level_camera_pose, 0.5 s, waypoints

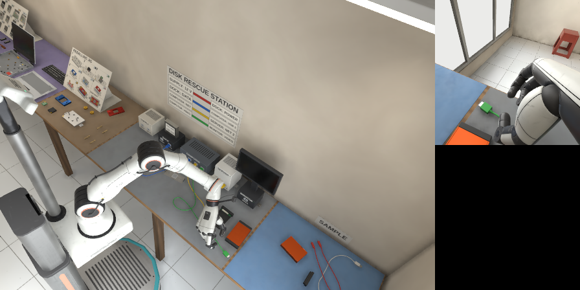R 166 1482 714, 40 88 -24, -53 1 -85, 21, tips 23 37 155, 24 97 157, 9 61 105, -14 57 94, -31 55 84. Base. Camera 1550, 8 73 68, 99 -11 0
R542871429540588476447501415021t500500500i500500500m500500500r500500500l500500500 B500500500

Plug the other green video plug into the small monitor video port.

R542871427540588475446501416021m500501499l501500500
